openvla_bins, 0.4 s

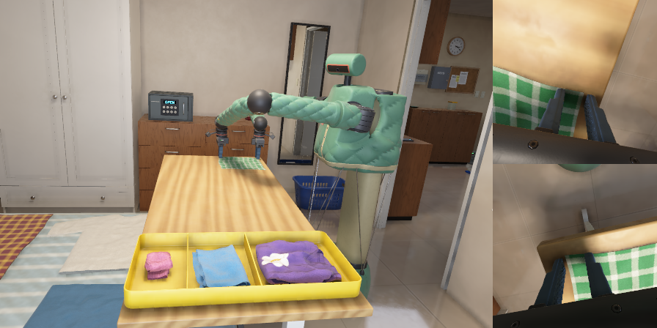R 69 -47 2093, -7 96 28, 17 28 -94, 28. L -160 -53 2061, -7 96 28, -17 -28 94, 28. Base. Camera 546, 7 -96 -28

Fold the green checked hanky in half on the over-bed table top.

128 129 129 128 128 128 65 128 130 128 128 128 128 64 128 128 128
